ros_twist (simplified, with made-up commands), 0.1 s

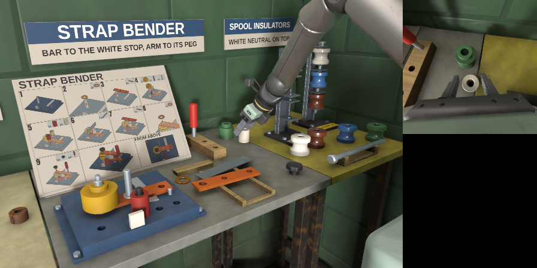R 729 -44 42, 58 15 -80, 26 -97 0, 51. Camera -101 646 404, 80 -50 -33, -54 -84 -2

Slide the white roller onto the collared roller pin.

twist: {linear: {x: 0.000, y: 0.000, z: 0.000}, angular: {x: 0.00, y: 0.00, z: 0.00}}
gripper: {position: 0.032}
